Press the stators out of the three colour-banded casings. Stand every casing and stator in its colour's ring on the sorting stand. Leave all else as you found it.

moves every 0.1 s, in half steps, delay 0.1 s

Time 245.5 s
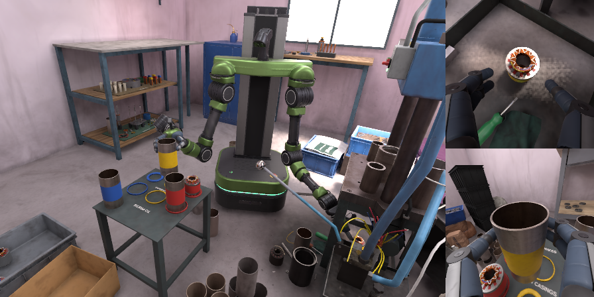C526 R441623494496512401400503504070t500459645i512546647m488546646e472675593 L681753510562579500500500400085t500552645i512449647m488449647e612682601

R442586437509520504500
R467568450507514503500
R481550462507510503500
R492530476
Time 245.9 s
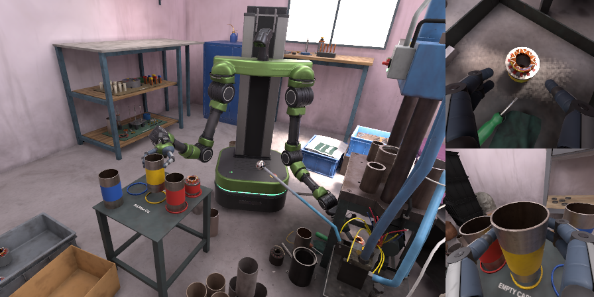C526 R431637485485516402401501515070t500459645i512546647m488546646e473675593 L681753510562579501500500400085t500552645i512449647m488449647e612682601

hold
hold
hold
hold
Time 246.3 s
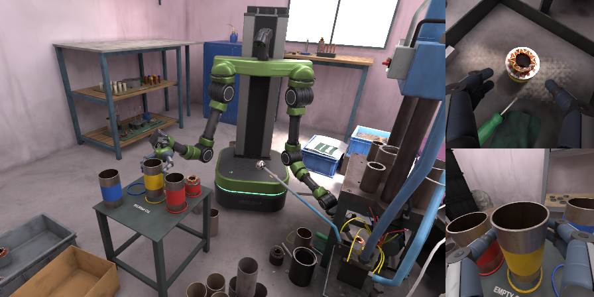C526 R431640482483518403401500517070t500459645i512546647m488546646e474675592 L681753510562579500500500400085t500552645i512449647m488449647e612682601

Rt500535491
hold
R504494502 L502500499
L502502499
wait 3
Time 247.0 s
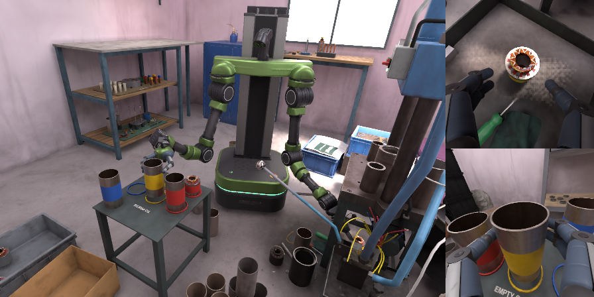C526 R431640482483518403401500517070t500459645i512546647m488546646e474676592 L681753510562579501500500400085t500552645i512449647m488449647e612682601

R501512502500500500500 L512512500
R502528499 L525524499
R502536499502500499500 L537536498
R502532499 L539540499
R503520501 L540542501
